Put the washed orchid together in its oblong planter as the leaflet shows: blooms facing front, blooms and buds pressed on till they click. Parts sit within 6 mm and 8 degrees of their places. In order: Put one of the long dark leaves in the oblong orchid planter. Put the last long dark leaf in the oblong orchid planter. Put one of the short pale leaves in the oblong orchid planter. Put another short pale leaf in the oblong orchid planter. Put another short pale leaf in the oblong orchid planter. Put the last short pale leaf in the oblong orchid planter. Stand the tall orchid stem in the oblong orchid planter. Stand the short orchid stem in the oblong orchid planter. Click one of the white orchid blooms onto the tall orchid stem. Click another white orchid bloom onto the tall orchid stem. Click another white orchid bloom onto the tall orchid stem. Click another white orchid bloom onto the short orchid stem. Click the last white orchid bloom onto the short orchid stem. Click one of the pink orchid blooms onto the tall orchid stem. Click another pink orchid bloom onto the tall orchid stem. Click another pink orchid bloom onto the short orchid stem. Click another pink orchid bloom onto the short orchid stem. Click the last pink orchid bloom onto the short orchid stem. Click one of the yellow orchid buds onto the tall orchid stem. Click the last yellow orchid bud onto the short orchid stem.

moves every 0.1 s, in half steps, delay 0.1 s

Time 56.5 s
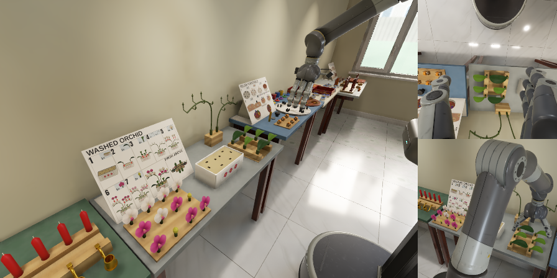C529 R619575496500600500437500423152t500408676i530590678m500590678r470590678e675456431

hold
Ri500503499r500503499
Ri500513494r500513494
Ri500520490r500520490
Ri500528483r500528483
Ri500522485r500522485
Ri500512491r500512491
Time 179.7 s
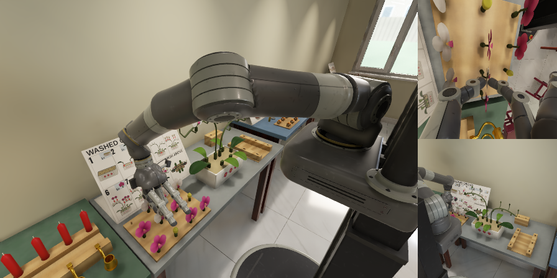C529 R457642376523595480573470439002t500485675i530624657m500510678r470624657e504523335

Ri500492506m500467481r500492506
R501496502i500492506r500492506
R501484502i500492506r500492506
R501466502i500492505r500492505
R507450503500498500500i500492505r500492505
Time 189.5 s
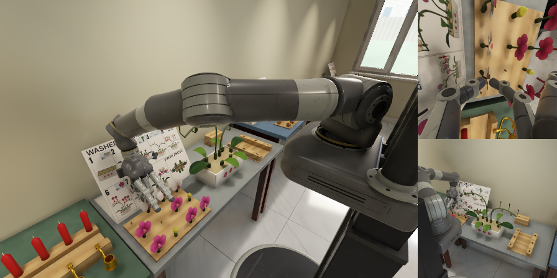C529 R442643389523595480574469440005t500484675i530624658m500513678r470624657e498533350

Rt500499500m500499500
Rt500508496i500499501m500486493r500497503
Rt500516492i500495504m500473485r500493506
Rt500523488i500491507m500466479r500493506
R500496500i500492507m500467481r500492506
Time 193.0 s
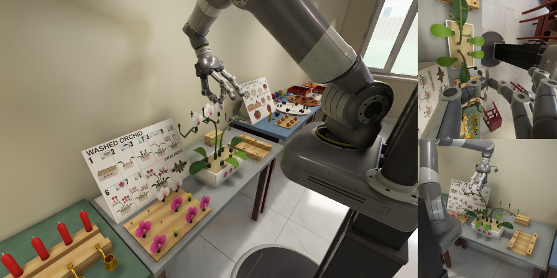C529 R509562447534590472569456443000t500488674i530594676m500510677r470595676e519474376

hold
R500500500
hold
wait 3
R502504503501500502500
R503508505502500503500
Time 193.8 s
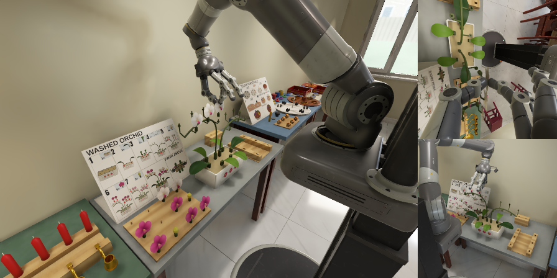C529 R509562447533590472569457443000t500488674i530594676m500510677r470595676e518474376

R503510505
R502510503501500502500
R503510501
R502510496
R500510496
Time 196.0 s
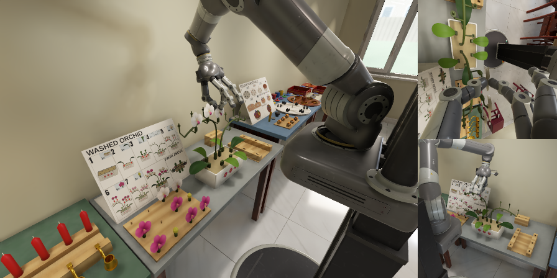C529 R510569448532591473570459442001t500488674i530594676m500512677r470595676e516477376

R491472508t500495500i500504498m500505500r500504498
R486466508t500491500i500515492m500508500r500515492
R479468504t500491501i500520489m500508500r500517491
R459470495499502498500i500520488r500516490
R440472483499504498500t500496501i500516489m500503501r500516489
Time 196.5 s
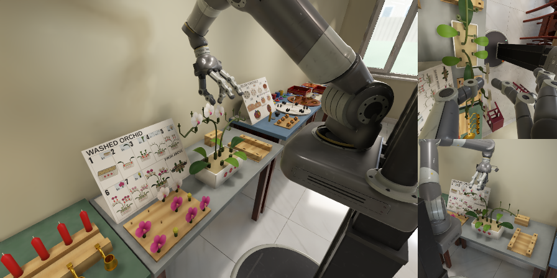C529 R506562449532591474570459442017t500480675i530607670m500520677r470607670e518475377

R419480467499506498500i500510492r500512490
R405488452499506498500r500509493
R403508437500506500500i500503497
R411528430500508500500i500504497
R417544426i500504496
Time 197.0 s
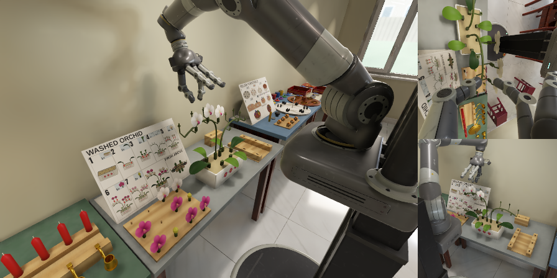C529 R484558438532591472567458439023t500476675i530622660m500523678r470625657e514480375

R425558427499506503500i500503497
R434572430i500501499
R441582438502502503500
R450594449
R458604458500498504500
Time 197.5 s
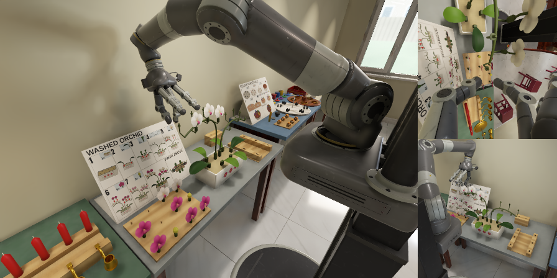C529 R464575419531591471564458435023t500476676i530625657m500523678r470625657e506493366

R467610469
R473612475501496506500
R478616479503494505500
R481616481503494505500
R485614483501494506500
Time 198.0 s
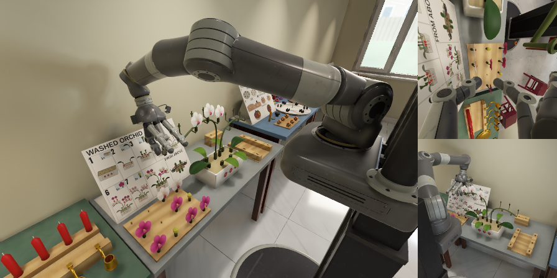C529 R454605410530591473567460437023t500476676i530625657m500523678r470625657e499512360

R491608485501496506500e491568485
R495590489501496506500e492564486
R498570489502496503500e495546491
R499548494502496503500
R501528497
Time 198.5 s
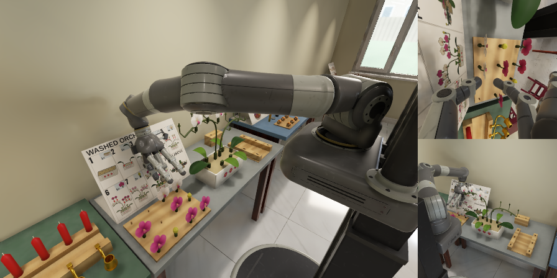C529 R452631406529592475571462440023t500476676i530625657m500523678r470625657e496530358

R502512499
hold
hold
hold
hold
R503510498t500504501m500494500
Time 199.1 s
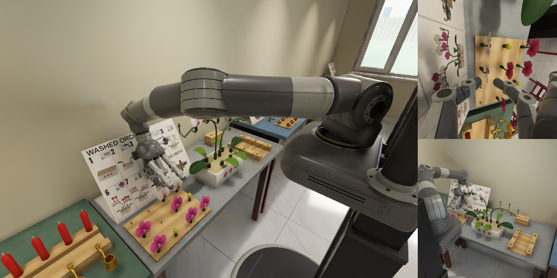C529 R452635405528593476572463441023t500476676i530625657m500523678r470625657e496532358

R507520496
R507526493t500505500m500494500
R507528493t500506500m500494500
R507522493t500506500m500494500
R507516496t500506500m500494500
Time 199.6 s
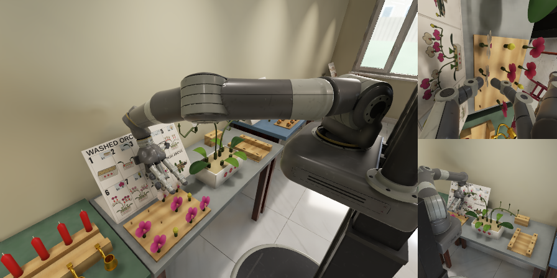C529 R453640404528593476572463441012t500481676i530625657m500516678r470625657e496534357

Rt500506500m500494500
Rt500506500m500494500
Rt500505498i500499501m500492496
Rt500513493i500494505m500478488r500497503
Rt500521488i500493506m500466479r500493506
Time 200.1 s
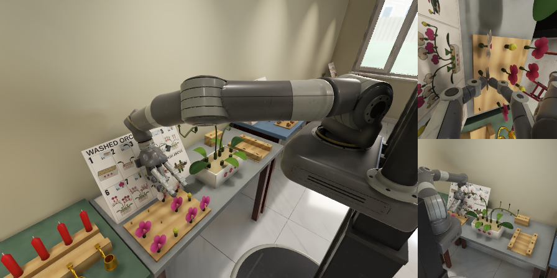C529 R454642403528593476572463441001t500487677i530624657m500511679r470625657e496535356

Rt500523487i500492506m500464478r500491508
R500500500t500523488i500492506r500492506
Ri500492506r500492506
R500496500i500492505r500494505
R500484500i500492505
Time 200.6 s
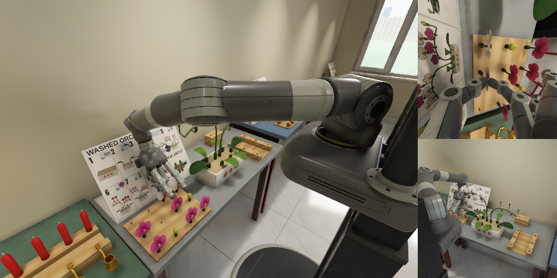C529 R454643403528593476572463441000t500488675i530613666m500510678r470611668e496535356

R499466503500502500500i500492505r500499500
R501446509500508500500i500492505r500498501
R500428516501514497500i500492505r500495503
R501408525501522495500i500494503r500494503
R505394535501528495500e504446518
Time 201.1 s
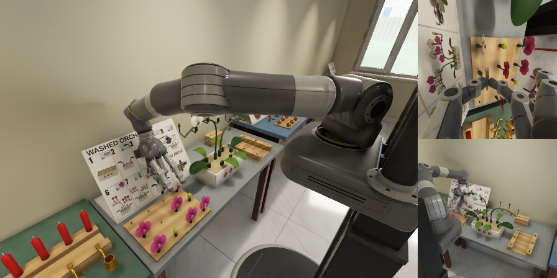C529 R454631405527593474568463437000t500488675i530601674m500510678r470606671e497528356

R504388542500530496500i500498501r500496502e507444526
R508388547500530496500i500497501r500495502e508442535
R512390554501528495500
R514392557499526494500r500496502
R520396560497524495500r500497501
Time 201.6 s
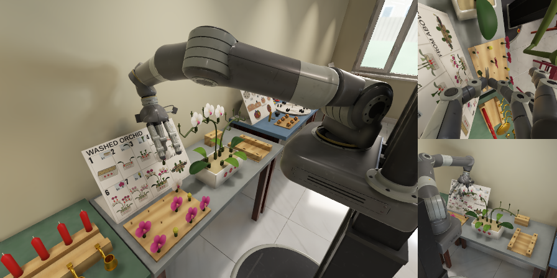C529 R455601417522593469547462420000t500488675i530595676m500510678r470598675e499511363

R526400566500520496500
R537406569499516498500
R547416572499510498500
R558432579500502500500
R567446583498494501500
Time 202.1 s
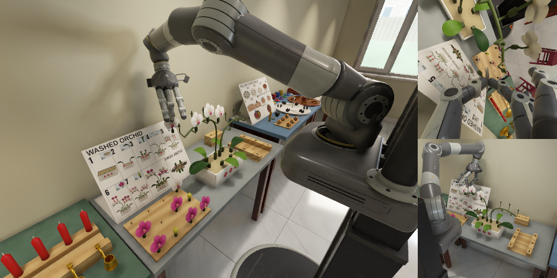C529 R464574435518592465531461414000t500488675i530595676m500510678r470595676e504496377

R577460584498488501500
R582472584498482501500
R587482581498478501500
R590488578498476501500
R594496574497474499500
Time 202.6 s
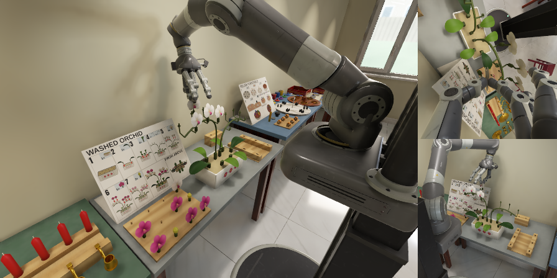C529 R486563458521592466543460419000t500488675i530595676m500510678r470595676e512486392

R597500570497474499500
R595504564496472500500
R592506559496470500500
R576510547497474499500
R557512536499478498500
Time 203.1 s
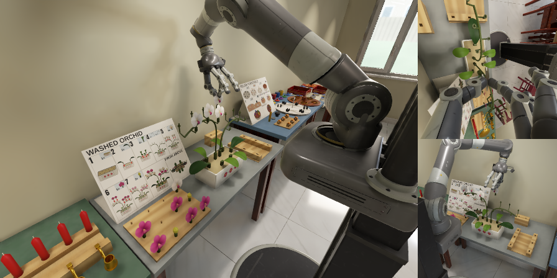C529 R512564477529591469563458435000t500488675i530595676m500510678r470595676e519483405

R531516521499486498500
R514518508499494498500
R504512502502498499500
hold
hold
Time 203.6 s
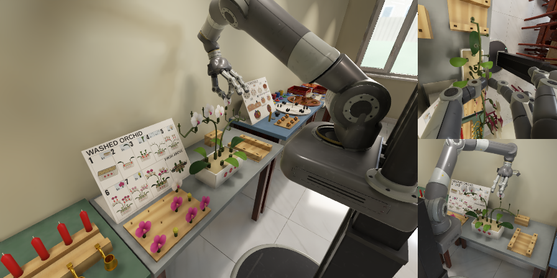C529 R521568482533590471570456443000t500488675i530595676m500510678r470595676e520483409

hold
R501500502
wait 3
R498502501
R500506504
R501508506
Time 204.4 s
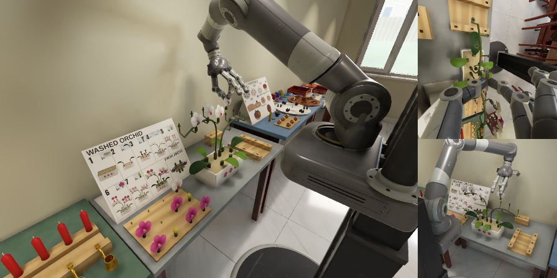C529 R521568482533590471570457443000t500488675i530595676m500510678r470595676e520483408

R500510504
R499510503
R500510500
R500510496
R500510493
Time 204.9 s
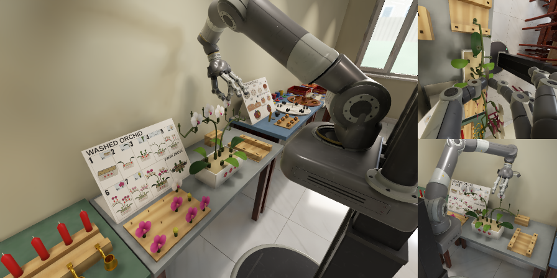C529 R521570484533590471570456443000t500488675i530595676m500510678r470595676e519485410

R501508497
R501508502
R501508502
R500508500
R502508499
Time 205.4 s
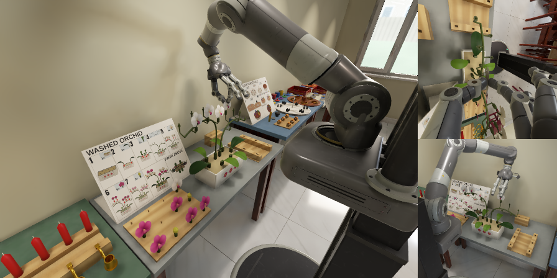C529 R521573483533590471570457443000t500488675i530595676m500510678r470595676e518486409

R502510499
R500512500
R499516498
hold
hold
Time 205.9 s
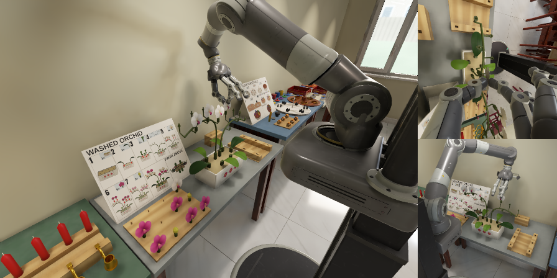C529 R521574483533590472570457443000t500489675i530595676m500510678r470595676e518487409

R501508497t500516492m500472485
R501502497t500506498m500490496
R499500498t500499500m500501500
R499496498t500498500m500502500
R495484503t500497500m500502500
R489472509t500496500m500503500
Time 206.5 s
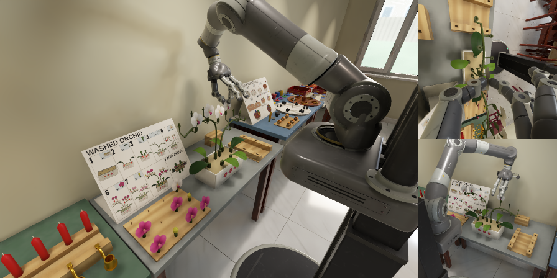C529 R521573483533590471570457443003t500487675i530595676m500513678r470595676e518486409

R484468512t500489500i500515492m500509500r500514493
R477474509501504502500i500517491r500517491
R456484508502512508500i500520488r500517490
R432498508507520515500t500497501i500516489r500516489
R416522509512528516500i500512490r500513490
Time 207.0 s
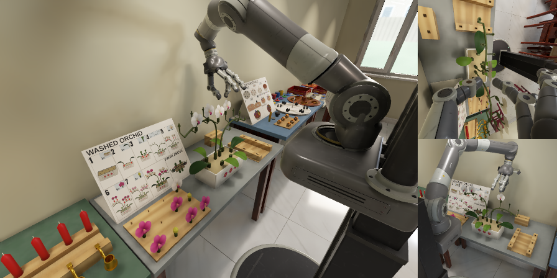C529 R514567485529591471568459440021t500477675i530611668m500521678r470610668e520486412

R405544506514532519500i500508493r500510492
R407566498517532520500
R416582488518530517500i500503497e456542459
R424592471516526511500t500499500
R433592456512520504500
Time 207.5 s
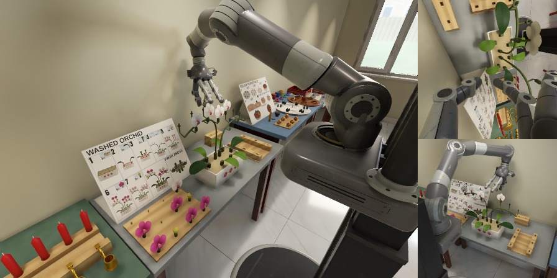C529 R490581486507597478553478418023t500476676i530620661m500522678r470624658e512495408

R447588436507514500500i500503497
R461582421503508498500i500503497
R474574403501502495500i500506494
R481566397499498494500
R485560394495492491500
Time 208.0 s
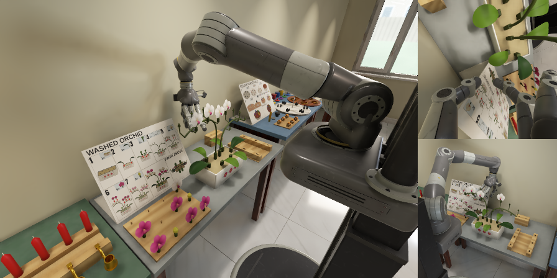C529 R476604467506598483543482412024t500475676i530617663m500522678r470624657e502506390

R485558392493486488500
R479556393492480486500
R472556393489474486500
R468558402488468484500
R466562413488466484500e489556471
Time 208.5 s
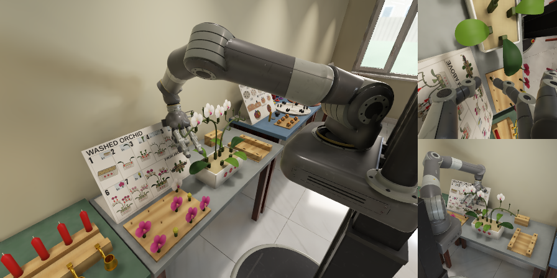C529 R471620437520596478554471421024t500475676i530619662m500522678r470624657e498513372

R465556432491470485500
R470548448493474488500
R480534470493482493500
R490522483495490496500
R496510493499494498500
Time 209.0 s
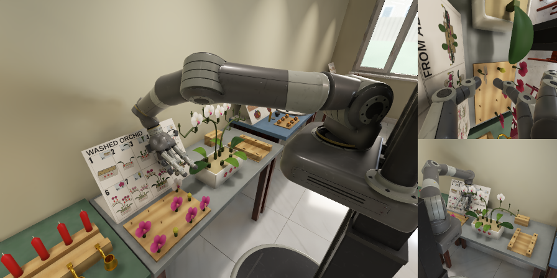C529 R463634420538590479568457440024t500475676i530619662m500522678r470624657e496527369

R498502497500498500500
hold
hold
hold
hold
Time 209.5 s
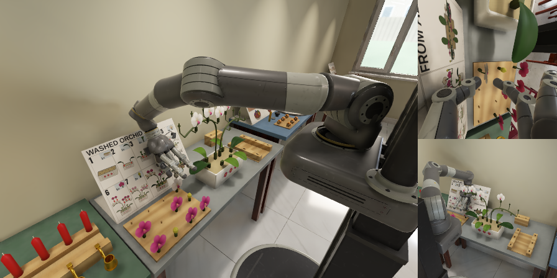C529 R463635419539589479569456442024t500475676i530619662m500522678r470624657e496528369

R504508500t500506500m500494500
R508518498500502500500
R511526495t500506500m500494500
R511526495t500506500m500494500
R510522496t500506500m500494500
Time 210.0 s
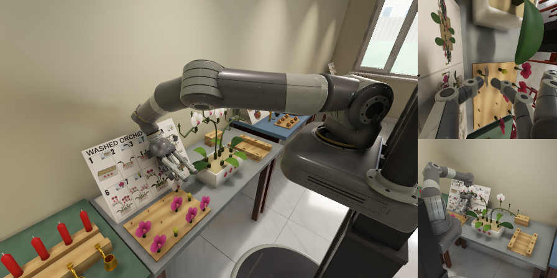C529 R464640418539589479568456442012t500481676i530619662m500516678r470624657e495530369

R505514497t500506500m500494500
R503506498t500506500m500494500
R502502499t500506500m500495500
Rt500505498i500505495m500492496
Rt500513493i500502498m500477488r500494505
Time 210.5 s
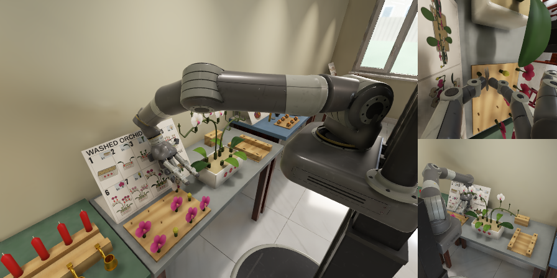C529 R466642418539589479568456442001t500487677i530619662m500512680r470624657e495531368

Rt500521488i500498501m500465479r500493506
Rt500523487i500495504m500464477r500492506
Ri500495504m500463478r500492506
Ri500497502r500492506
R500496500i500498502r500492505
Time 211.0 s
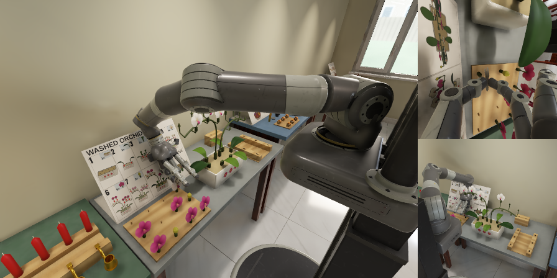C529 R466643418539589479568456442000t500489675i530611668m500510678r470614665e495531368

R500484500i500498501r500492505
R501472502i500498501r500492505
R504466510501502502500r500492505
R505462520503506505500r500492505
R512452542505512509500
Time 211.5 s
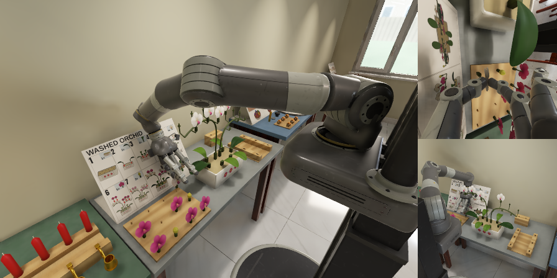C529 R466636419538590479568457440000t500489675i530603673m500510678r470602673e496527368

R518440564509518511500
R523434584512522512500
R524434593512524512500
R524436600512522512500
R522438601511520510500
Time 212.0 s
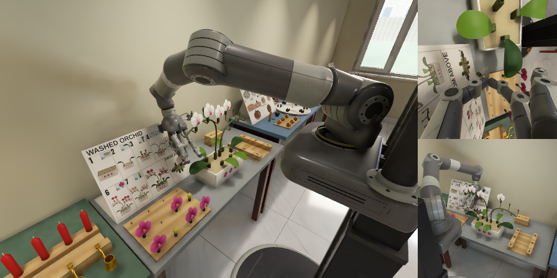C529 R471620440524595482559471425000t500489675i530603673m500510678r470598676e498515372

R521440604510518508500
R520440602510518508500
R524438600509516506500
R528434595508514505500
R536430590507512503500
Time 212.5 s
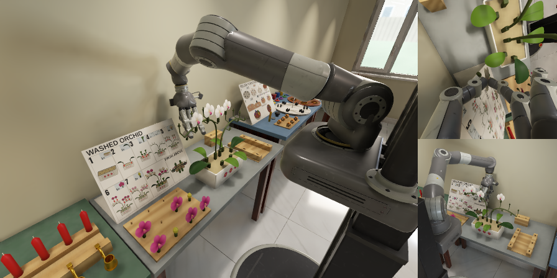C529 R477602468514598487547482414000t500489675i530603674m500510678r470598676e501507387

R547426581503510501500
R562424570501506497500
R572424557497500495500
R579428548493494493500
R585432544490488492500
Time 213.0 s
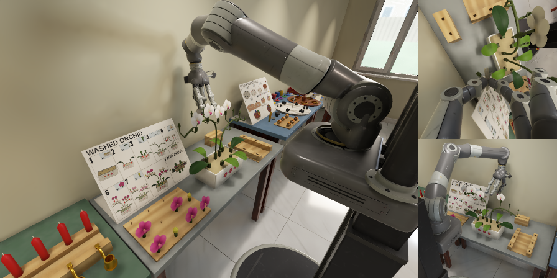C529 R493582488515598487542481411000t500489675i530603674m500510678r470598676e508498402

R593440541489482490500
R599446536487478489500
R601456527485470488500
R598466518485466488500
R583482501483466487500
